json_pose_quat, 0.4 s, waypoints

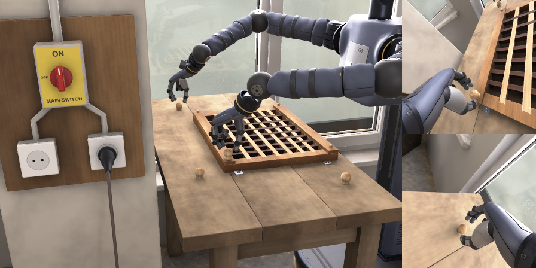R 673 -374 50, 0 0 -100, 71 -70 0, 38, tips 15 20 125, 24 73 125, 6 74 125, -10 40 66, -21 39 60. L 621 209 80, 0 1 -100, -71 70 1, 33, tips 15 -23 125, 23 -71 126, 6 -71 125, -10 -41 65, -21 -39 59. Base. Camera 932 1355 587, -18 -91 -37, -98 20 -2
{"right": {"position": [0.673, -0.374, 0.050], "rotation": [0.000, -0.923, -0.386, 0.000], "gripper": 0.038, "thumb": [0.015, 0.020, 0.125], "index": [0.024, 0.073, 0.125], "middle": [0.006, 0.074, 0.125], "ring": [-0.010, 0.040, 0.066], "little": [-0.021, 0.039, 0.060]}, "left": {"position": [0.621, 0.209, 0.080], "rotation": [0.001, -0.387, 0.922, 0.004], "gripper": 0.033, "thumb": [0.015, -0.023, 0.125], "index": [0.023, -0.071, 0.126], "middle": [0.006, -0.071, 0.125], "ring": [-0.010, -0.041, 0.065], "little": [-0.021, -0.039, 0.059]}, "base": [0.000, 0.000, 0.000]}

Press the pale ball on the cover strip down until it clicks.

{"right": {"position": [0.674, -0.374, 0.050], "index": [0.024, 0.074, 0.125], "little": [-0.021, 0.040, 0.060]}, "left": {"position": [0.621, 0.209, 0.083], "rotation": [0.002, -0.388, 0.922, 0.000], "gripper": 0.024, "thumb": [0.015, -0.029, 0.125], "index": [0.023, -0.066, 0.126], "middle": [0.006, -0.067, 0.125], "ring": [-0.010, -0.040, 0.066], "little": [-0.021, -0.039, 0.060]}, "base": [0.000, 0.000, -0.001]}
